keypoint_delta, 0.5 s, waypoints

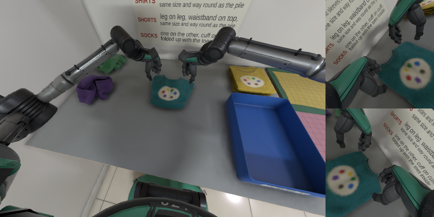R 111 342 418, -1 100 2, -29 -2 96, 42, tips 15 18 125, 21 76 126, 4 76 125, -12 76 122, -27 78 109. L -54 342 443, 1 100 0, -55 1 -83, 43, tips 15 -18 124, 21 -75 125, 4 -76 125, -13 -75 121, -27 -77 109. Base. Head 9 43. Camera 429, -3 82 57, 100 3 0

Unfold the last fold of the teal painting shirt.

R505495538499500493503501503t500500500i500500500m500500501r500500500l500500500 L508496537503500502492501498t500500500i500499500m500499500r500500500l499500501 B500500500 E499500
